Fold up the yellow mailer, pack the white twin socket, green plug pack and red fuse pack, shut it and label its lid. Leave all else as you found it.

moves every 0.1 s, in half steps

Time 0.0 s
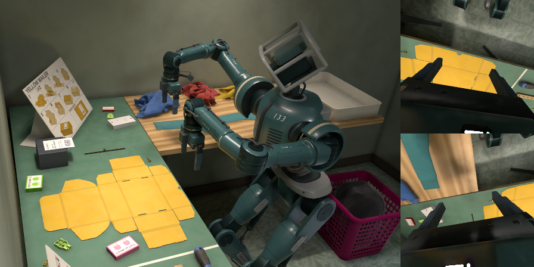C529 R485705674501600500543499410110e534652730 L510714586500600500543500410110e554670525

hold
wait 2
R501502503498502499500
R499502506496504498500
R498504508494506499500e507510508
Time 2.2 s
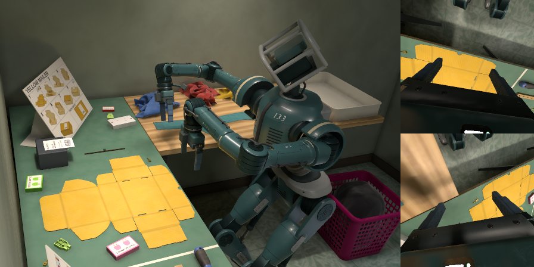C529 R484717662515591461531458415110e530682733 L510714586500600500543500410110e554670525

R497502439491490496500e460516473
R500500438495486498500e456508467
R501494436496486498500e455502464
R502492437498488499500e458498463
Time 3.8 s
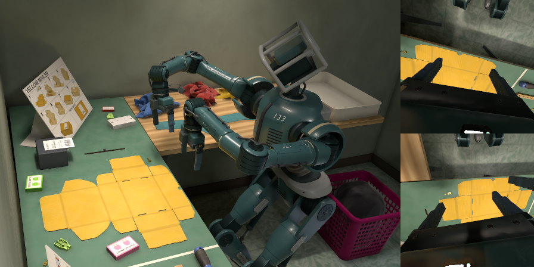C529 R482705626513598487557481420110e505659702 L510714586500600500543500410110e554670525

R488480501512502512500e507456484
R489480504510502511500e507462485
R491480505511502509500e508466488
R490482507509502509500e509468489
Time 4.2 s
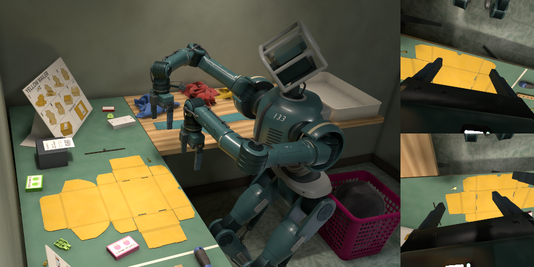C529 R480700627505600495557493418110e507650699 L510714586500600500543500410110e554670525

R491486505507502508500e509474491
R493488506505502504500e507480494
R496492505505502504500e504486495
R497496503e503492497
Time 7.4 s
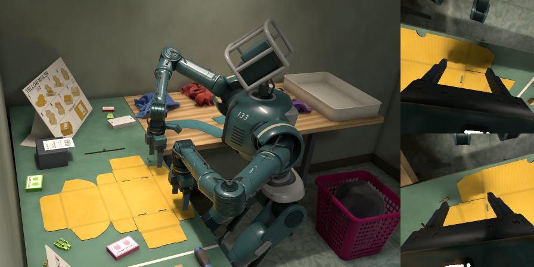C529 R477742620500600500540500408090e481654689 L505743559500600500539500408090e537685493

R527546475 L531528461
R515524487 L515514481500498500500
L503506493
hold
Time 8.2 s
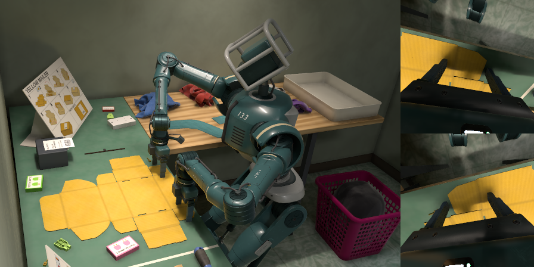C529 R480750618500600499540499408090e478658684 L507749554499600501540502408089e545688489

R500524500 L500524500e499506502
R500526500 L500524500e497508503
R501524498504500500497 L499524502497500497497
R502524496 L498524504495500496500
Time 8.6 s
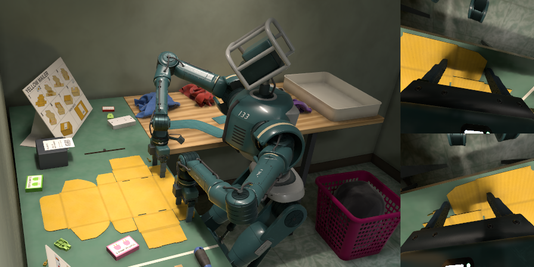C529 R480750617500600498540498409086e478658684 L507750555498600502540503408086e546688488

R502524496506500501497 L498524505495498496497
R502524496506500501497 L499524502494498495497
R500524500508500502497 L497522501
L498522499492500494497
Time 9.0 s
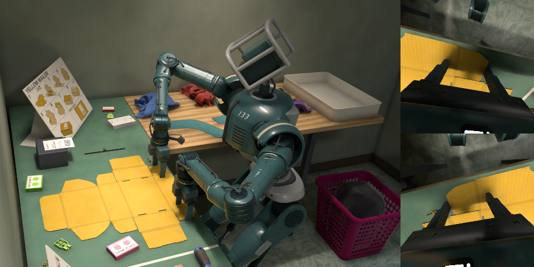C529 R480750617500600498540499409082e478659683 L507749555498600502540502408082e544688489

R500522500510500502497
R500522500510500502497 L498522499492500494497
R500522500512500503497 L498522499490500493497
R501518498519500507497 L498516499480500491497
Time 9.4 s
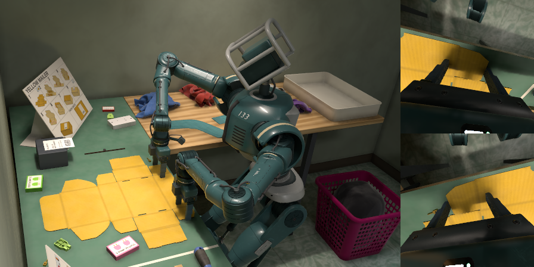C529 R480750617499600502540502409082e478658682 L507749555500600498540498408082e543688490

R501512498530500512497 L497512501469500486497
R502510496534502513497 L497510503465500484497
R502510495534502513497 L497510503467500485497
R502510495534502513497 L496510505467500485497e437494555
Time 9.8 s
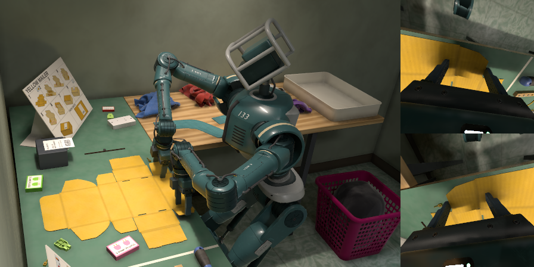C529 R480747617489597523539525412081e478654669 L507747556509597477539475411081e531686498

R502510495532502512497 L496510505469500486497e441486557
R502516495521502507497 L497514503478500490497e459490541
R502520496510502502497e501504470 L497518501489500495497
R501522498504502502497 L498520499497500497497
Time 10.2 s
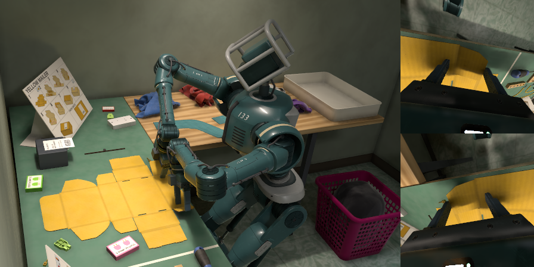C529 R481746616485593533538537415080e479653659 L507745556514593466537463415079e524682505

R501522498502502501497 L498522499499500497497
R501524498503502499497 L498522499497500497497
hold
hold
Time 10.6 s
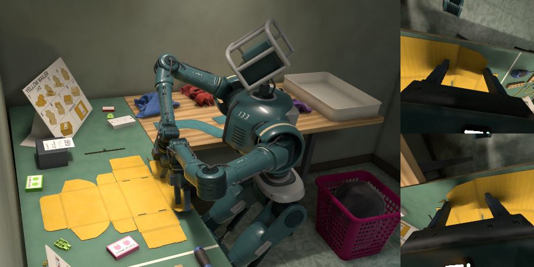C529 R481746616484593533538537415080e479652659 L507745556514593466537463415079e524682505

R497512507488502492506 L502512492514500504507
R493502515475502487465 L506502483526500510466
R490498522471500487500 L509500476530500512500
R491498524468500488500 L511500476531500514500
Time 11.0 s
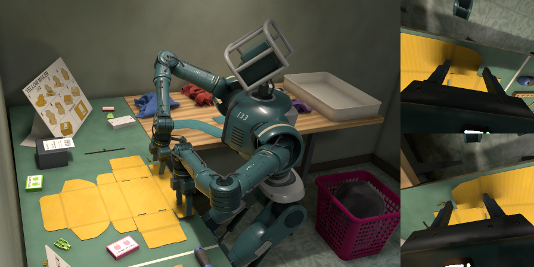C529 R479746619493599515540516410066e478653673 L508745553506599486539484409071e534683495

R492504523466500487500 L509502480533500515500
R491508520465500484500 L508506482533500515500
R491506516465500484500 L507506484533500515500
R494504513466500487500 L506504487534500513500
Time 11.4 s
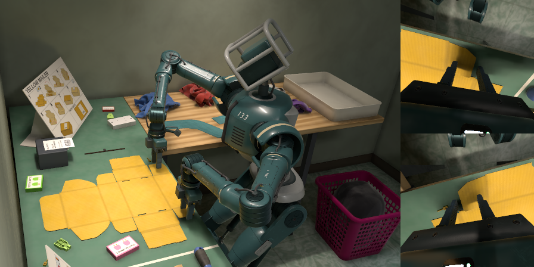C529 R477747623505599488540487409045e482660695 L510746549495599511540512409045e555685484

R498502510466500487500e527530570 L504502491535500514500
R498500504467500485500 L502502496535500516500
R499500502467500485500 L501500498535500516500
R499500502465500484500 L502500501534500513500
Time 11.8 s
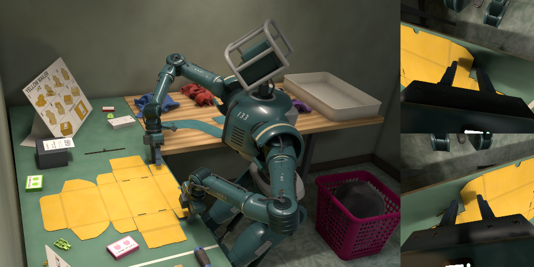C529 R477747624516592464537460416045e488667710 L510746548484592537537540416045e574685479

R500500500465500484500 L501500503534500513500
R502500495468500488500 L498500505531500514500
R504500486481500493500 L493500510520500509500
R508500482 L492500518
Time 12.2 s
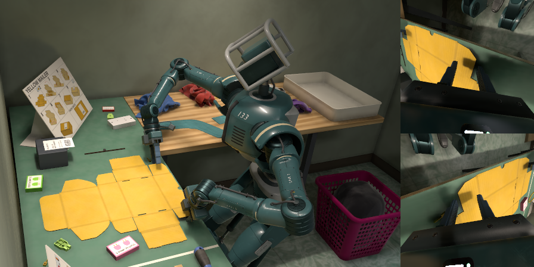C529 R478746622523582448533443425045e492675717 L509745550477582553533557425046e583685479

R507492479 L491492520
R507480484 L493482516
R507468484 L492468518
R511462476e492478488 L489462524
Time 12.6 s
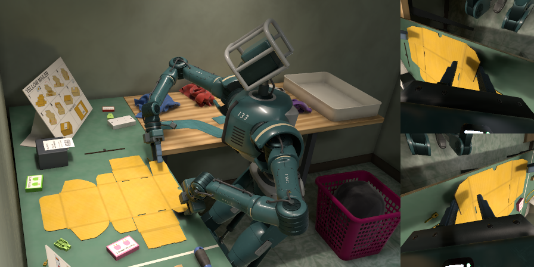C529 R480741619523582448533443425045e491673715 L508740554477582552533557425046e580685479

R513464466e489474482 L486466531
R517472462 L483472538e457496502
R520482456 L480482544
R520492452498500499500 L478492547
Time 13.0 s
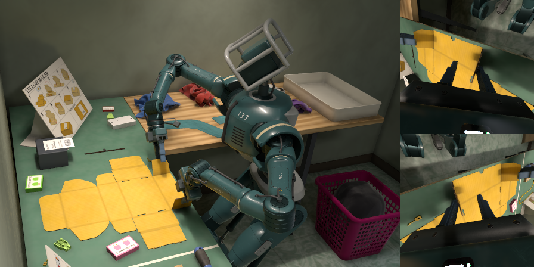C529 R484735610523582448533443425045e488668710 L504735562477582552533557425045e571685480

R520510452 L478510547
R518522456 L479522545
R517532462 L483532541
R514538469 L488538532
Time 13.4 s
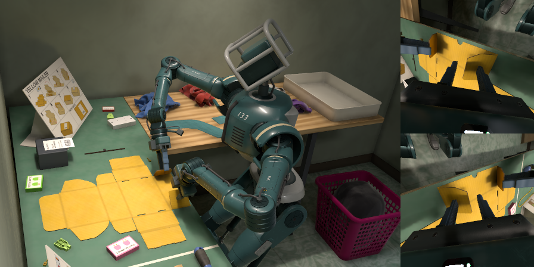C529 R487739601523582448533443425045e482668701 L500738571477582552533557425045e559688483

R509536480 L492536518
R504530491 L496530509
R499518497 L499516502
R497502501 L501504498
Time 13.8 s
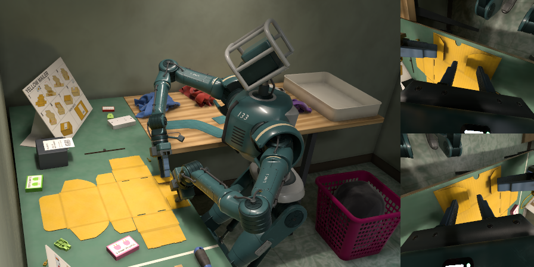C529 R488745599523582447533443425044e480671697 L499744574477582553532557425045e556691484

R493472510506500501500e505472502 L505474489495498498500
R486436522513500506540 L507438475487498494540
R474418532522500510540 L504418458478500490540
R458424538530500512539 L497424444471500487539
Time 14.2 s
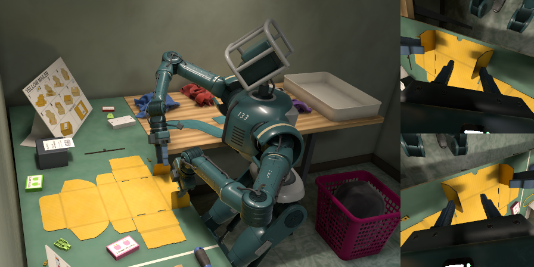C529 R484731604518589458536454419065e483662699 L500731567481589542536546419064e556684483

R427454530532500512500 L472452426469500486500e480456504
R402486521529500513500e493480477 L450486413469502486500e473470510
R396518505527500512500e480490438 L433518421473500488500e461488517
R399536489526500510500e474498418 L424536435476500489500e450500523
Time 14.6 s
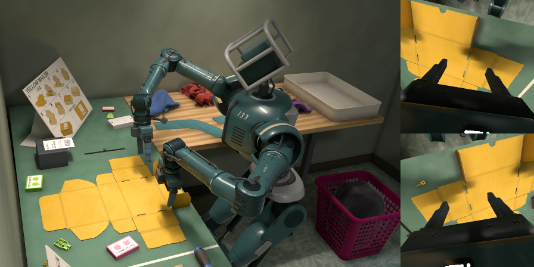C529 R463730607510597478539476411090e481656690 L488729550491597522539524411090e550678486

R405546476522500510500e473514411 L420546444478500490500e442506531
R410554472520500509500e475528410 L419552452479500493500e439510536
R411554473520500509500e481534408 L419552456479500493500e440510541
R418550473517500510500e486538410 L424550459481500493500e441512543
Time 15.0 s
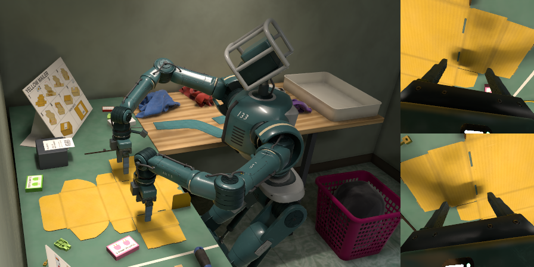C529 R444741601504600494540493409090e476661670 L471740539498600507540507409090e537680493

R434542476514500508500 L439542465485500495500e451514539
R450530484510500507500 L454530475488500497500e463508532
R473516492 L475516487
hold
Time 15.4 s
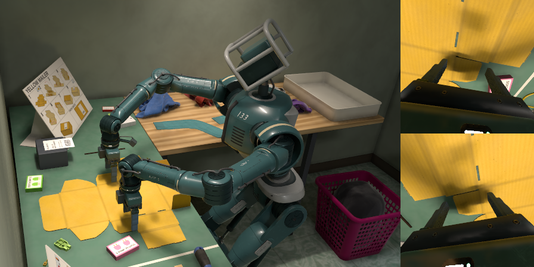C529 R435746598500600500540500409090e475667658 L462745534500600500540500409090e529681500

hold
hold
R495518496500502500500 L493518501
R493532492 L489532499502502501500
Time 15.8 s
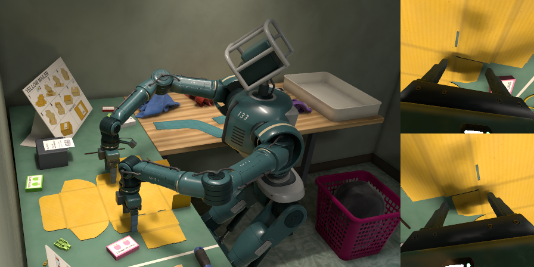C529 R434749598500600500540500408090e475668657 L462748535500600500540500408090e528682500

R494532493 L492532498
R499524497 L498524499
R499522497500500500500 L497524501
R500522496501500498497 L497522501499500497497
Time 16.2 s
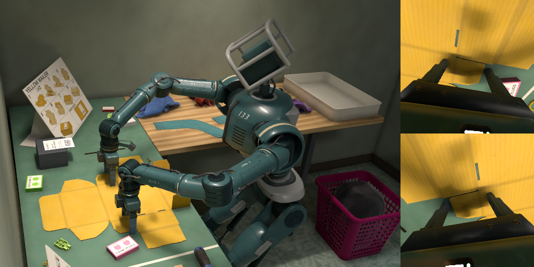C529 R434750597500600498540498408089e475671656 L461749535498600502539503408088e528684501

R502520495503500499500 L497522503497500497500
R502518496506500501497 L498520504493498497497
R502518495
R499518497507500503497 L497520501494498495497
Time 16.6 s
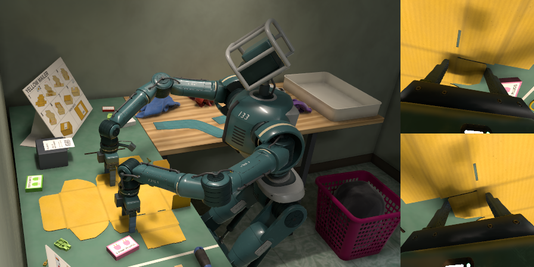C529 R434750596500600499540499408082e475672655 L461749535498600501539502408083e528684501

L497520501494500495500
R501518498506500501497 L497520501493500497497
R501518498506500501497 L497520501493500497497
R501518498510500502497 L497520501491500496497
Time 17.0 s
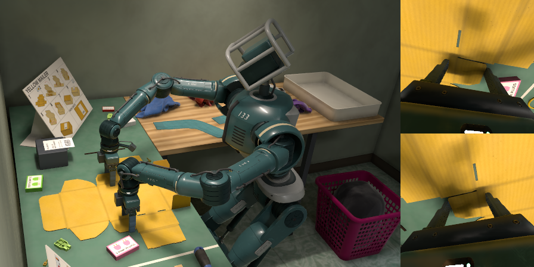C529 R434750596499600501540501408082e475671655 L461749535500600499539499408082e527684502

R499514497519500507497 L497516501482498492497
R500508496526500510497 L497510503473498488497
R502506496532500512497 L497508503469498486497
R502506496532500512497 L496508505467498485497
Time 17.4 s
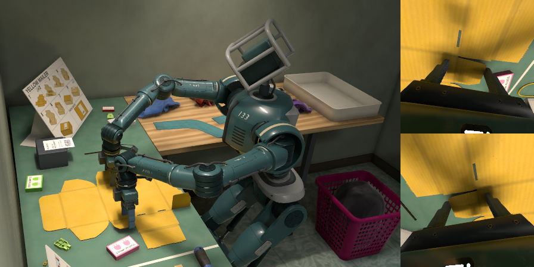C529 R434748596492598519539520410081e477669647 L460747536508598482539480410081e521682508

R502508495532500512497e515516448 L496508505467498485497
R502508495530500512497e514522449 L496508505471498487497
R502512496521502507497e512518468 L497514503482500492497
R501518498508500502497e504514486 L497518501493500497497
